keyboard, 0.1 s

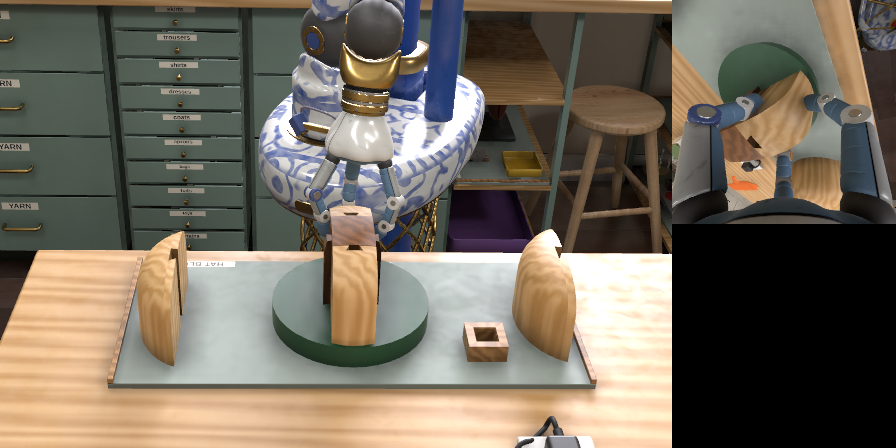R 35 684 1107, -9 97 -24, 84 20 50, 54, tips 0 -36 146, 29 16 146, -32 18 146. Camera 794, 1 53 85, 100 -3 0

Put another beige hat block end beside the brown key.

> thumb 0 -12 3 index 9 7 3 middle -14 12 5
